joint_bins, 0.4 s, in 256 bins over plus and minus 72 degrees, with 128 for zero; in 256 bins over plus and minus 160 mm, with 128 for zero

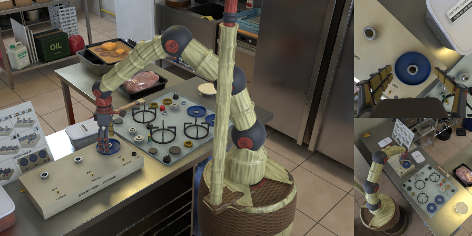R joints -36 23 25 84 0 46 -17, 535 365 976, 0 0 -100, 80 -60 0, 119. Torso joints 254. Camera -733 832 1960, 70 -46 -54, -55 -84 1

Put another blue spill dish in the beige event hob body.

140 118 128 136 128 130 130 238 128
